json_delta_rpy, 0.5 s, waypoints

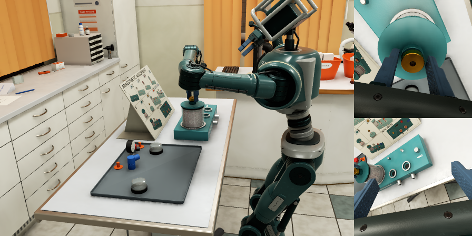R 286 -315 333, 67 32 -68, 4 -92 -39, 110. L 427 79 186, -1 0 -100, -83 56 1, 41. Base. Camera -91 1487 659, 37 -86 -35, -92 -38 -4

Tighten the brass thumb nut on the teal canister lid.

{"right": {"position": {"x": 0.2, "y": 0.1, "z": 0.1}, "rotation": {"roll": -0.1, "pitch": 0.0, "yaw": 0.4}}, "left": {"position": {"x": 0.3, "y": 1.0, "z": 0.4}, "rotation": {"roll": 0.4, "pitch": -0.3, "yaw": 60.8}}, "base": {"forward": -0.6, "left": 0.1, "turn_left": 0.1}}
